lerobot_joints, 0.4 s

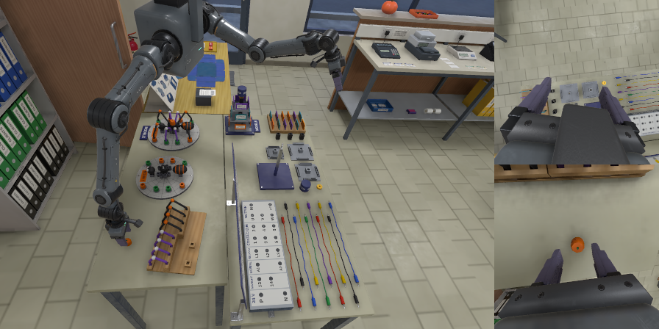R joints 6 87 -99 70 3 17 -108, 29 -719 56, 0 0 -100, 33 -94 0, 55. L joints 68 -8 -16 52 -3 -92 21, 775 92 521, 50 6 -87, 4 -100 -5, 94. Torso joints 608. Base. Camera 581 -1140 1133, -11 68 -73, 97 24 8
{"right_j1.pos": 6.2, "right_j2.pos": 86.8, "right_j3.pos": -99.2, "right_j4.pos": 69.7, "right_j5.pos": 3.2, "right_j6.pos": 17.2, "right_j7.pos": -107.9, "right_grip.pos": 59, "left_j1.pos": 67.9, "left_j2.pos": -8.2, "left_j3.pos": -15.8, "left_j4.pos": 52.3, "left_j5.pos": -3.1, "left_j6.pos": -92.1, "left_j7.pos": 20.8, "left_grip.pos": 100, "t1.pos": 607.9, "forward.pos": 0.0, "left.pos": 0.0, "turn_left.pos": 0.0}

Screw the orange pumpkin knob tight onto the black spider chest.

{"right_j1.pos": 6.0, "right_j2.pos": 85.4, "right_j3.pos": -99.2, "right_j4.pos": 67.9, "right_j5.pos": 3.2, "right_j6.pos": 17.4, "right_j7.pos": -107.8, "right_grip.pos": 59, "left_j1.pos": 67.8, "left_j2.pos": -8.2, "left_j3.pos": -15.8, "left_j4.pos": 52.4, "left_j5.pos": -3.1, "left_j6.pos": -92.1, "left_j7.pos": 20.8, "left_grip.pos": 100, "t1.pos": 607.9, "forward.pos": 0.0, "left.pos": 0.0, "turn_left.pos": 0.0}
